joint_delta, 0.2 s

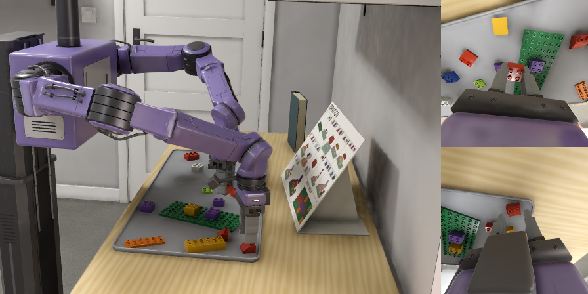R joints 96 37 62 76 -56 -80 38, 588 -238 53, 0 0 -100, 36 -93 0, 42. L joints 96 8 69 80 76 86 24, 499 -29 82, -1 1 -100, -34 -94 -1, 31. Torso joints 703. Base. Camera 688 -1427 655, -14 94 -31, 99 15 3

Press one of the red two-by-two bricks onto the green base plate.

R500500500501499500500500 L468401506384501503510469 B500500500
